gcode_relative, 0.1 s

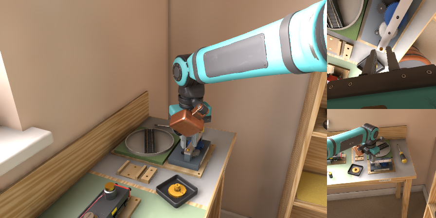R 508 -407 89, 1 0 -100, -81 -59 0, 23. Camera 338 214 494, 34 -84 -42, -93 -37 -1

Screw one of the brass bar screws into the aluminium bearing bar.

G91 G1 X-0.1 Y0.1 Z-2.1 A0.0 B0.0 C0.0 S16.0
